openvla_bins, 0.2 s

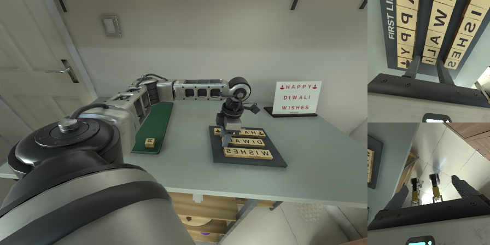R 344 143 154, 0 80 61, 61 48 -63, 110. L 163 66 496, 0 80 61, -9 60 -79, 44. Base. Head 52 37. Camera 391, 0 -80 -61

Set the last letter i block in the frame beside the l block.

128 128 128 128 128 128 255 129 114 117 128 128 128 102 128 128 128 128 128
